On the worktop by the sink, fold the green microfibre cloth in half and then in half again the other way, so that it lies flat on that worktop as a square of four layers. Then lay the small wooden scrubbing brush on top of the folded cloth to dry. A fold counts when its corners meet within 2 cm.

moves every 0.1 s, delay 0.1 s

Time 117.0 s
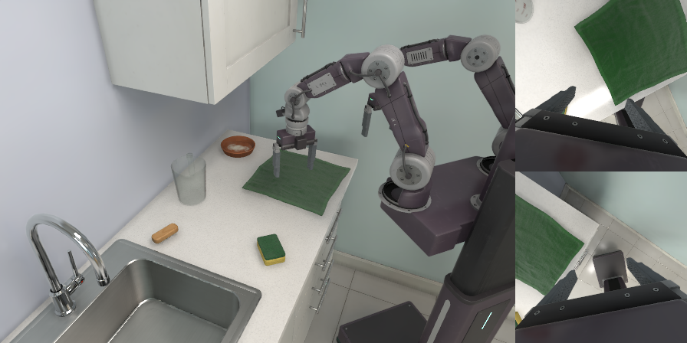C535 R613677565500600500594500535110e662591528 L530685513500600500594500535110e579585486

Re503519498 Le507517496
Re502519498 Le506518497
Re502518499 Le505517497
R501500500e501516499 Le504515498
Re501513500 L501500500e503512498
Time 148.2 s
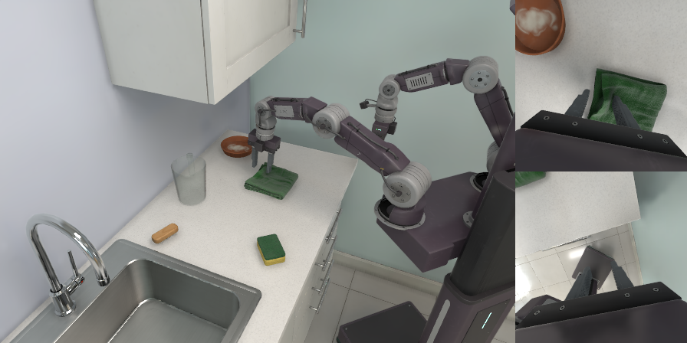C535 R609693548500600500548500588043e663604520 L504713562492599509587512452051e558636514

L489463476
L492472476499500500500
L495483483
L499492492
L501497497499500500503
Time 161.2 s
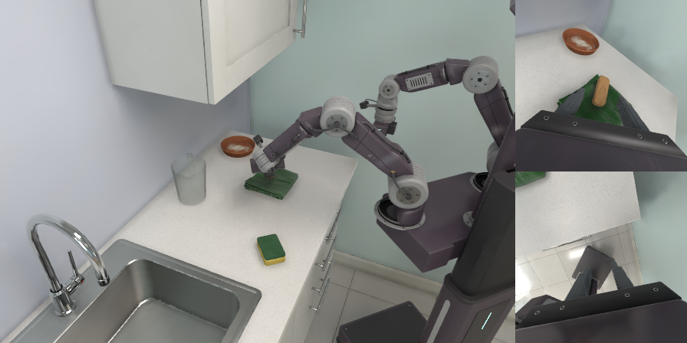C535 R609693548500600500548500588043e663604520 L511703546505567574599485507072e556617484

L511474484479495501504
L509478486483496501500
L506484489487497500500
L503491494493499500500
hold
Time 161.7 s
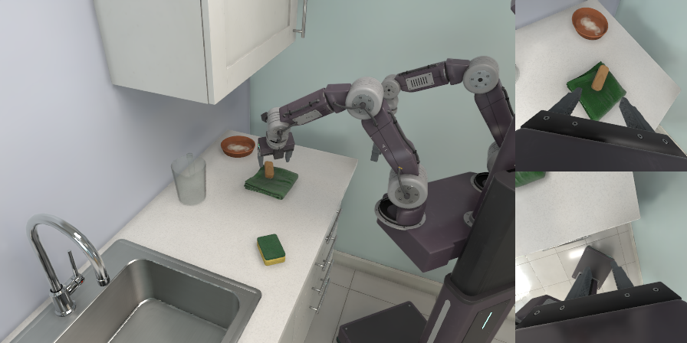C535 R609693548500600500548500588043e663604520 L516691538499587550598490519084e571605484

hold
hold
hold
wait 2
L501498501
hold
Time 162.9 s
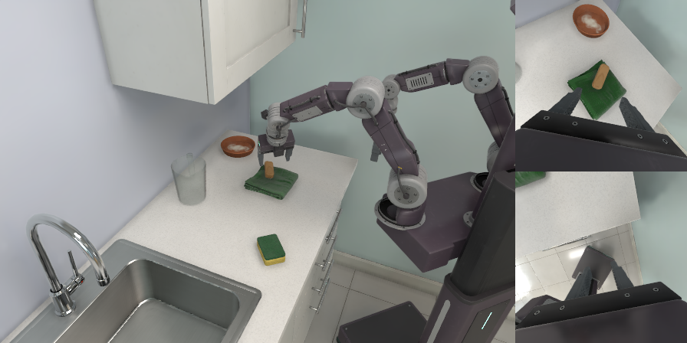C535 R609693548500600500548500588043e663604520 L516690538499588548598491519084e571605484

hold
hold
hold
hold
hold
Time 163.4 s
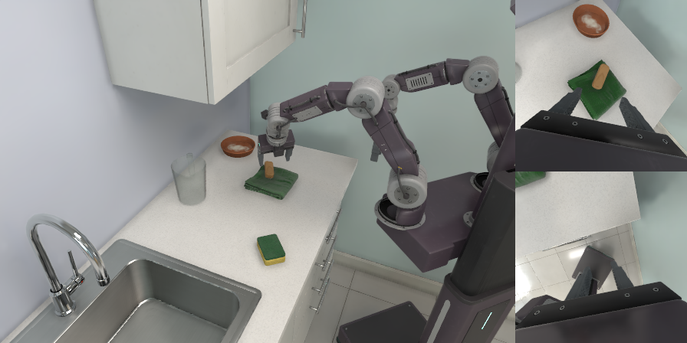C535 R609693548500600500548500588043e663604520 L515690538499588548598491519084e571605484

done
